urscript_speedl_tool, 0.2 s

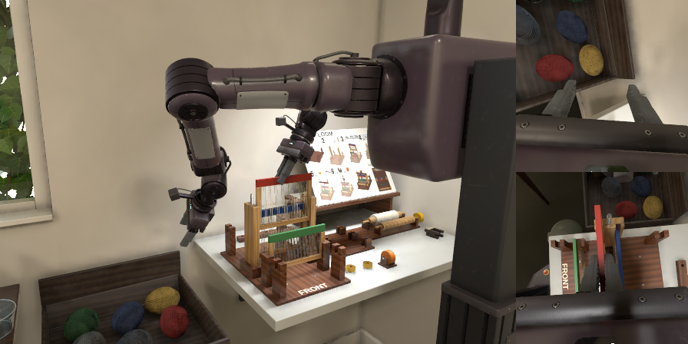R 63 249 1058, -47 84 -27, -49 0 87, 7. L -214 400 1035, -48 79 38, -15 -50 85, 70. Base. Camera 537, 0 21 98, 100 0 0

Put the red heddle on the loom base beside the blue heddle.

speedl(in_tool([-0.064, -0.004, 0.105, 0.00, 0.00, 0.00]), a=5) # right
rq_move(254) # right
speedl(in_tool([0.000, 0.000, 0.000, 0.00, 0.00, 0.00]), a=5) # left
rq_move(93) # left
set_base([0.000, 0.000, 0.00])
